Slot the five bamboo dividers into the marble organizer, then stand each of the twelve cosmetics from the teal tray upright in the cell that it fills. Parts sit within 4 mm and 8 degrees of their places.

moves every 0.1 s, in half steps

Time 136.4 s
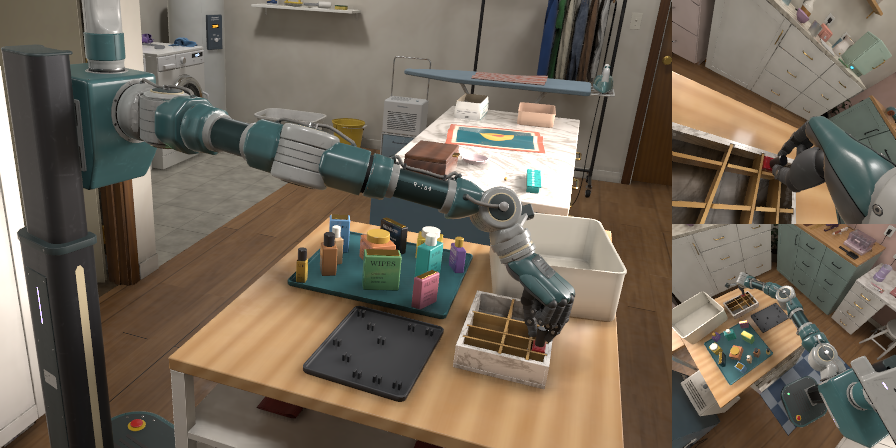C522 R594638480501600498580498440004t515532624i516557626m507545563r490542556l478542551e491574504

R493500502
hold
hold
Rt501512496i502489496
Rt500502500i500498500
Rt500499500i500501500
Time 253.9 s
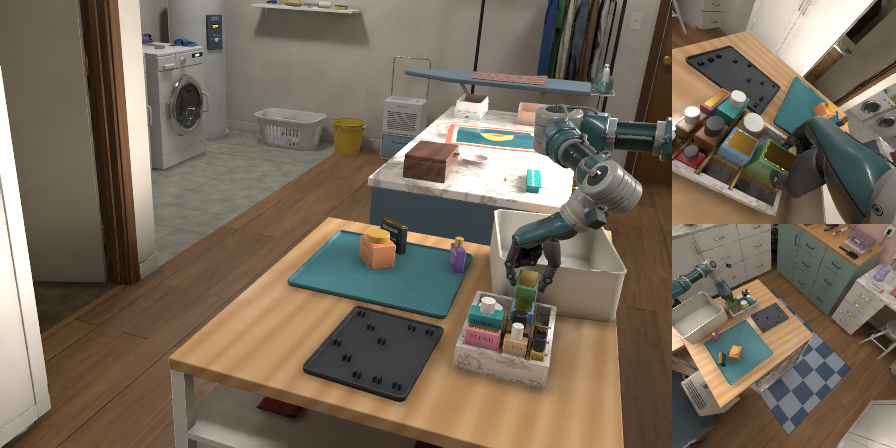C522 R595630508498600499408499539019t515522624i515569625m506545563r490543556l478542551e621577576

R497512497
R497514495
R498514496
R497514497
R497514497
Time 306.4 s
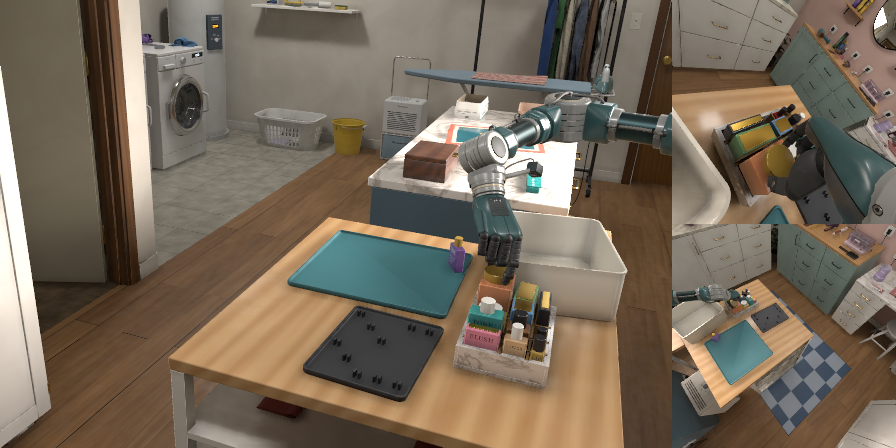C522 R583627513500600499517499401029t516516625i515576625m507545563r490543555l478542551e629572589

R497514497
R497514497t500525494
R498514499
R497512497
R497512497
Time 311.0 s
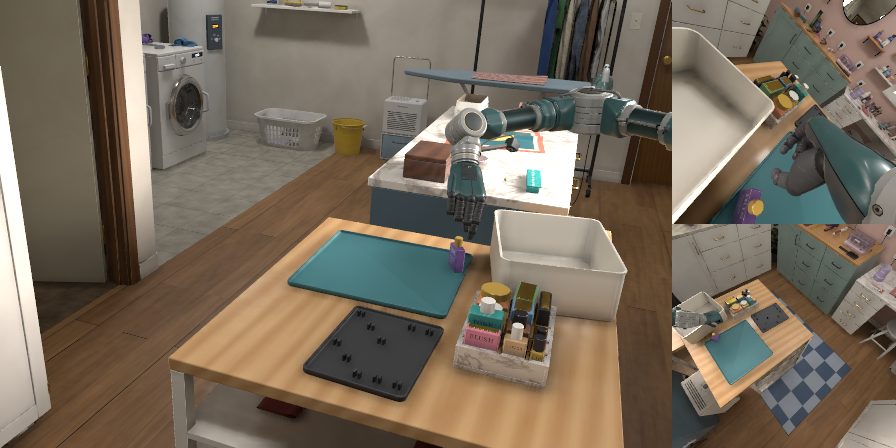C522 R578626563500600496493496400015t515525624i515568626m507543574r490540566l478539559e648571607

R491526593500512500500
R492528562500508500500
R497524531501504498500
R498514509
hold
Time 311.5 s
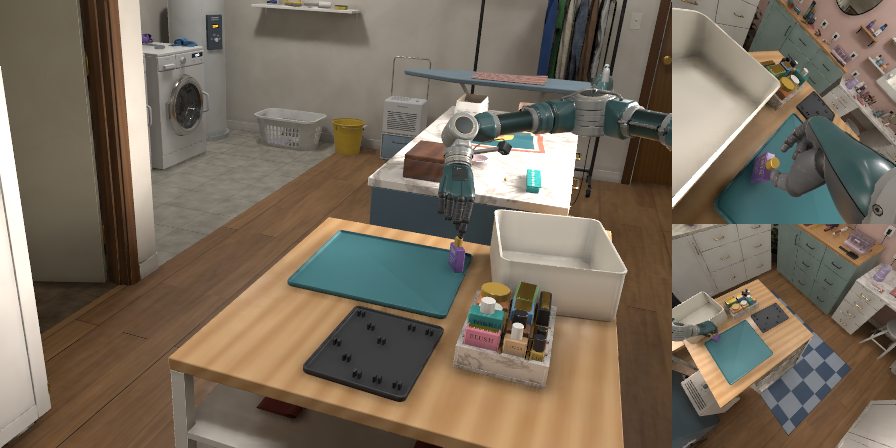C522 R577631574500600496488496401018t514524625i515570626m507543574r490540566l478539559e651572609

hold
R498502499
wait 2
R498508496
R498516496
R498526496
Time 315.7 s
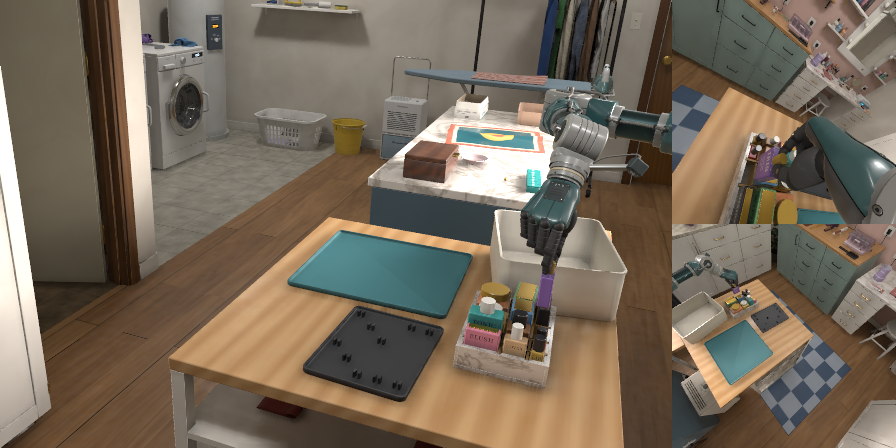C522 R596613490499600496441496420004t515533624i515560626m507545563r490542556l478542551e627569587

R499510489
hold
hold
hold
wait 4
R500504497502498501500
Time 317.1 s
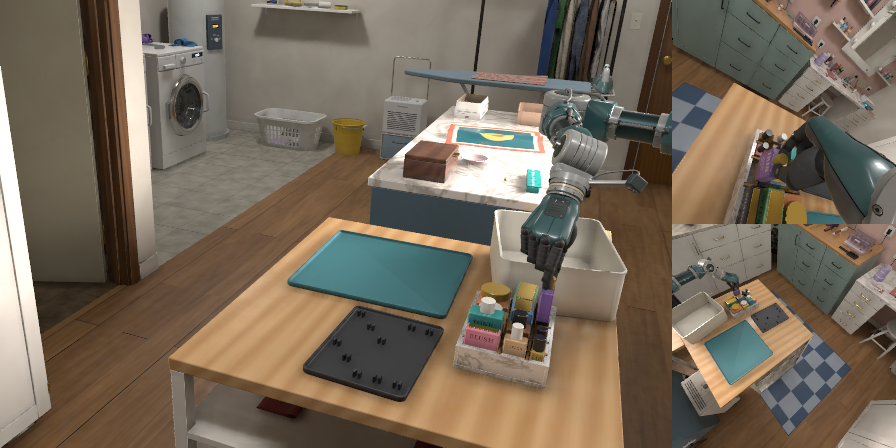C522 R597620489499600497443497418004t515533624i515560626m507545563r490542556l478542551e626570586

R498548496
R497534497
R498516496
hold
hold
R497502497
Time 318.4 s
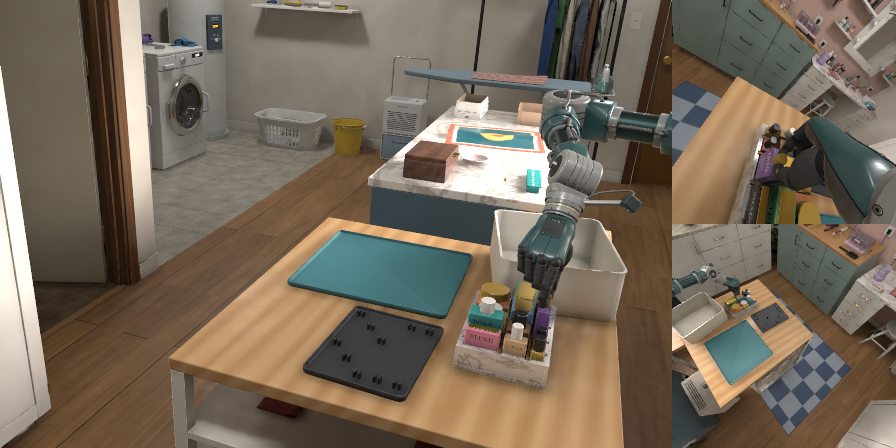C522 R597628489499600496443496418004t515533624i515560626m507545563r490542556l478542551e626570586

R498514496
R498514496
R497514497
R497514497
R497514497
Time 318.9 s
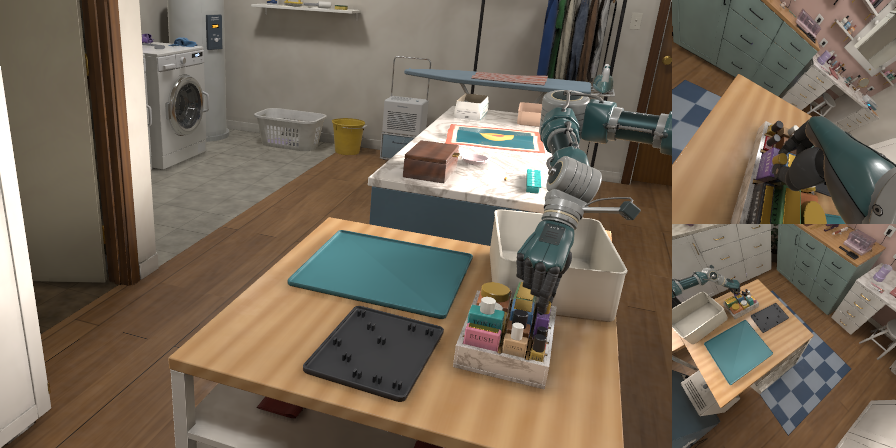C522 R597631489498600496443496418004t515533624i515560626m507545563r490542556l478542551e626571586

R497514497
R497512497
R497512497
R497514495
R497514495
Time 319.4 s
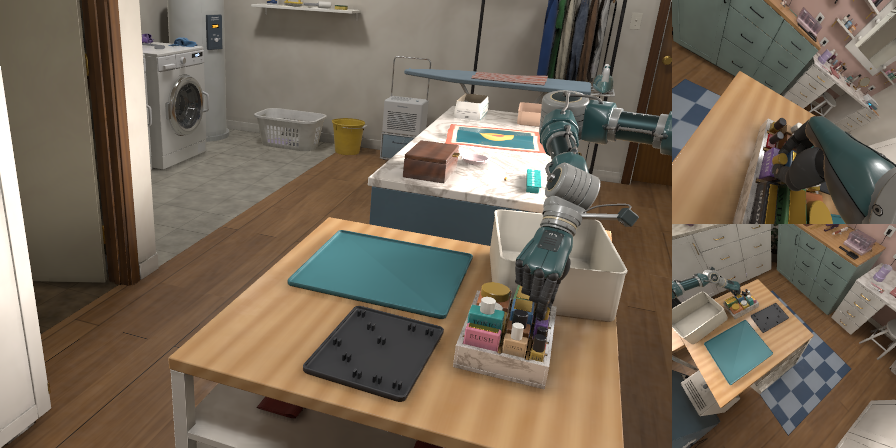C522 R597634489499600496443496418004t515533624i515560626m507545563r490542556l478542551e626571585

R497514497502500501500
R497514497
R497514497
R497514497
R501502496
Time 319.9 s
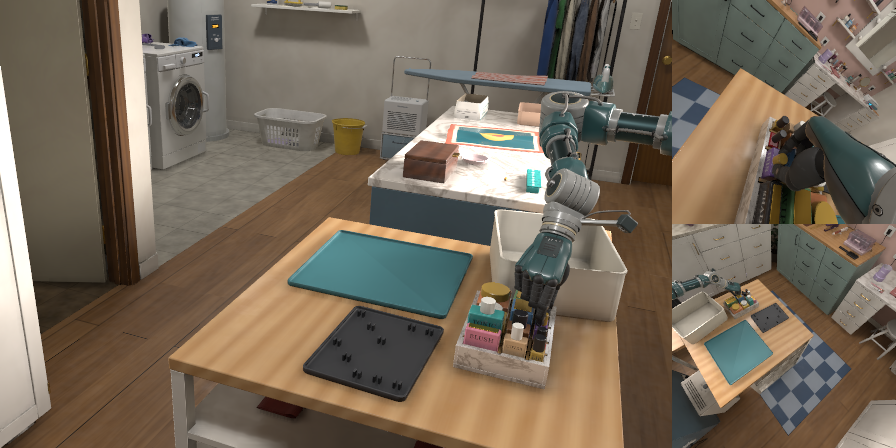C522 R597637489498600496443496418004t515533624i515560626m507545563r490542556l478542551e626572585

R498502496
hold
hold
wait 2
R496502499t502515495i503484494r500501500
Rt501506498i501494498
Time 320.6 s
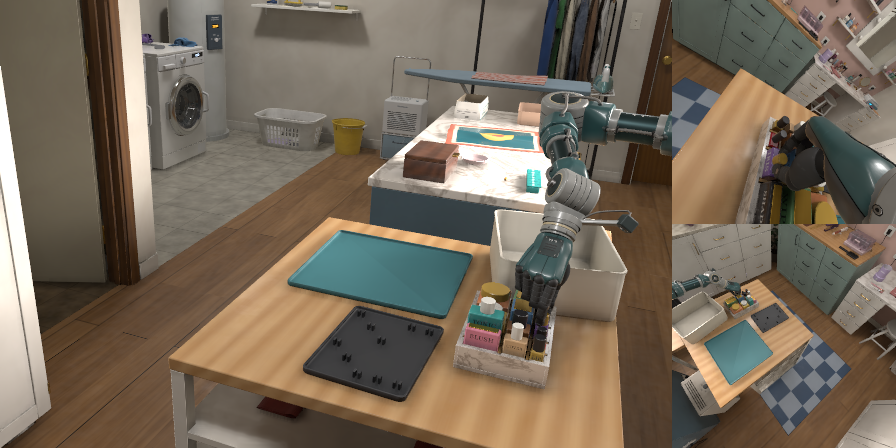C522 R597636489498600497443496418004t516533624i516560626m507545563r490542556l478542551e626572585

Rt500499500i500501500r500499500
Rr500499500
Rt500498500i500502500
Rt500498500i500502500
Rt500495500i500505500m500500501r500500501l500500501
Rt499495500m500500504r500499502l500499504
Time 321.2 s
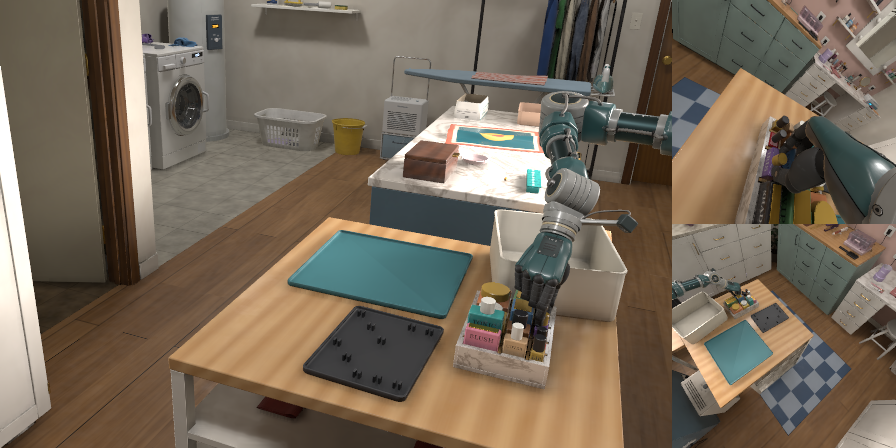C522 R597636489498600497443496418011t516529624i515566626m507545563r490542556l478542551e626572585

Ri499503500m500499504r500499506l500499503
Rm499500506r500499505l501498505
Ri500499500l500499503
R497494497m499500504r500500502l500500503
R497484497m500500502r500500502l500500502
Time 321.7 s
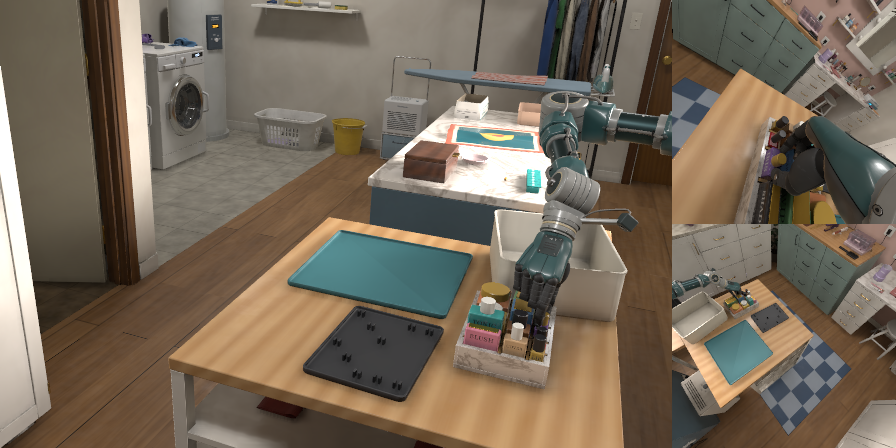C522 R597635489498600497443496418014t515526624i515567626m506544570r490540562l478540557e626572585

R497464497m500500502r500500502
R498446496t500499500i500501500m500500502r500500502l501500501
R507428498t500494500i500507500m500500502r500500502l501500501
R521422503t500493500m500500502r500500502
R543418508m500500502
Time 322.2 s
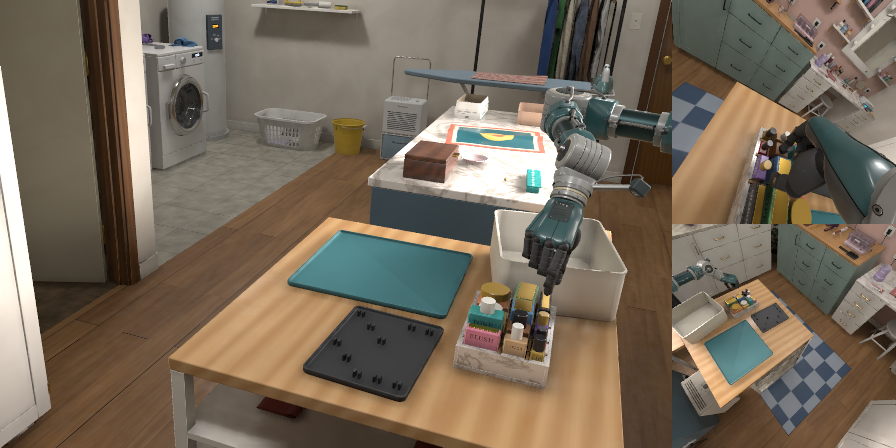C522 R599621490498600497443496418021t515522625i515572626m506544573r490540565l479540559e628569587

R562418511l500499501
R565424511
R556434509
R534452503
R514468499
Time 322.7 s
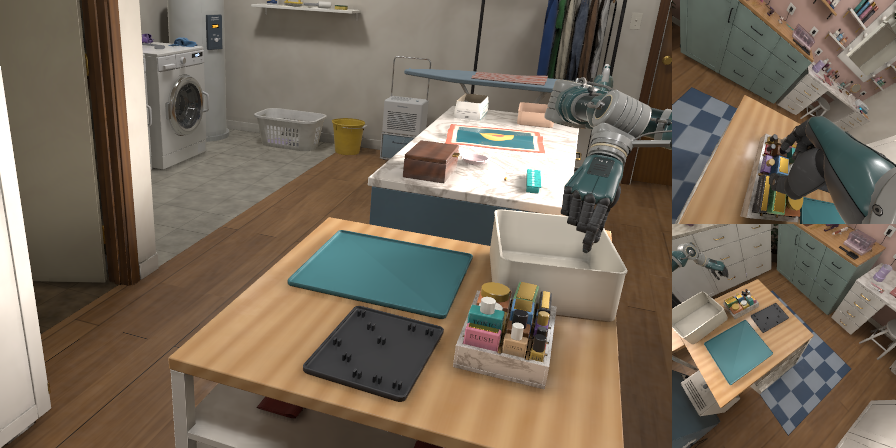C522 R614601494498600496443496418024t515519624i515574626m506544574r490540566l478539560e632565592

R501486496
hold
hold
R500498494
hold
hold
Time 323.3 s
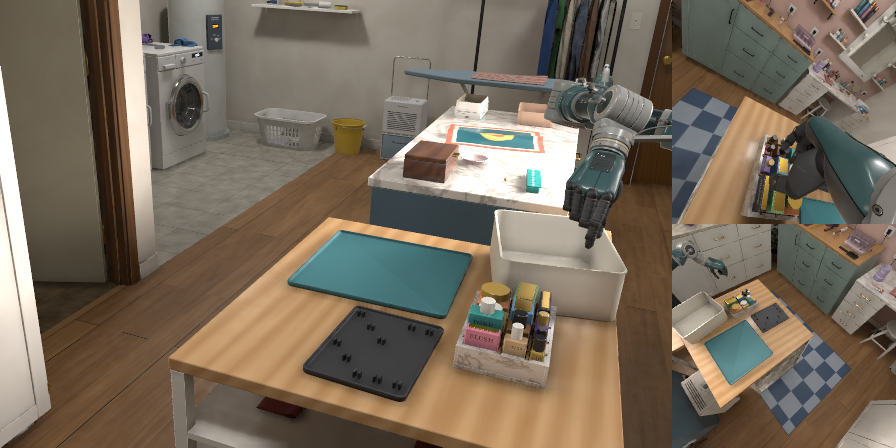C522 R614600494498600497443496418024t515519624i515574626m506544574r490540566l478539560e631565592

hold
hold
hold
hold
hold
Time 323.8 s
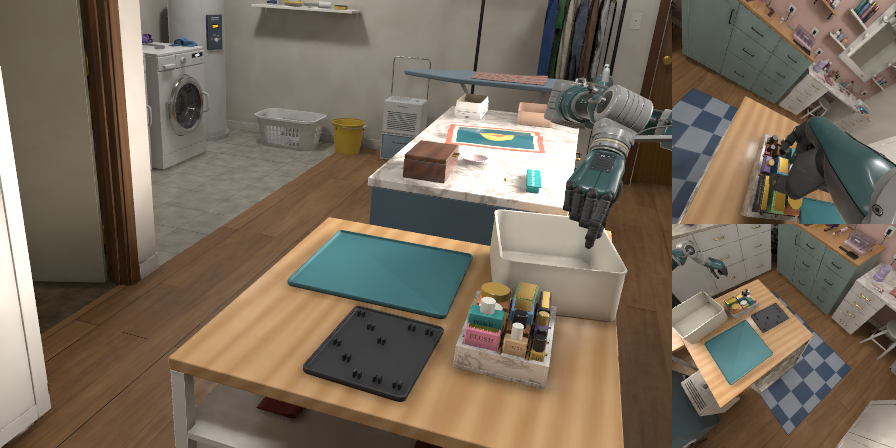C522 R614600494498600497443496418024t515519624i515574626m506544574r490540566l478539560e631565592

hold
hold
hold
hold
hold
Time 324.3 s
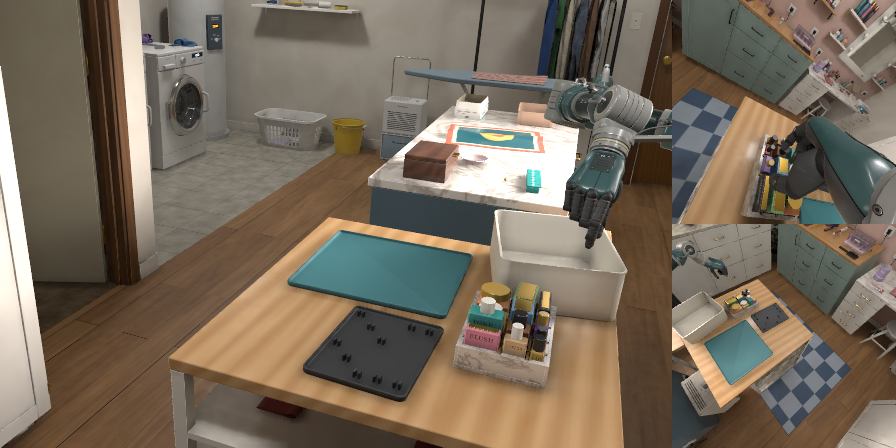C522 R614600494498600497443496418024t515519624i515574626m506544574r490540566l478539560e631565592

done
